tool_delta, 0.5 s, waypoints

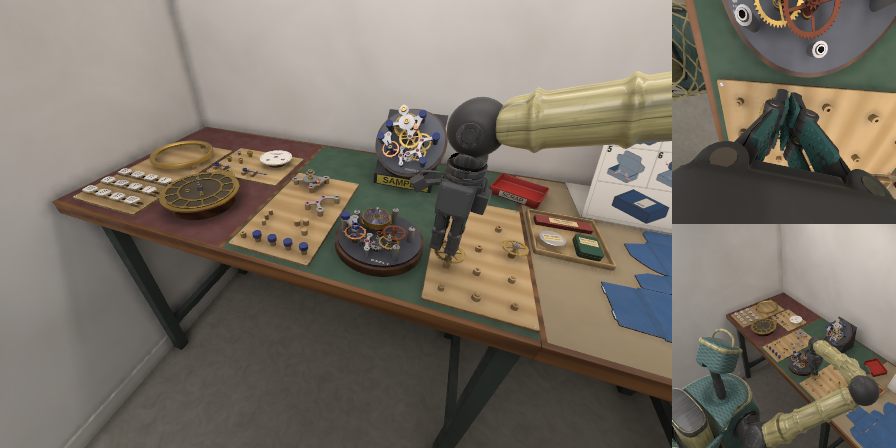R 216 394 449, 1 100 -1, 55 0 84, 3. Base. Camera 452, 0 61 79, 100 0 0

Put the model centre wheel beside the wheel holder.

R500499506500500500497 B500500500
